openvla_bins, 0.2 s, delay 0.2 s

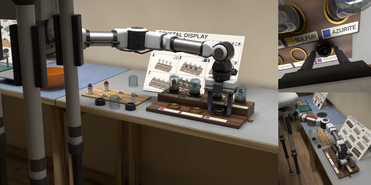R 302 65 1543, 0 96 29, 87 14 -47, 62. Base. Camera 1355, 0 -96 -29

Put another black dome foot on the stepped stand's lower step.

128 111 123 128 128 128 145 128 128 128
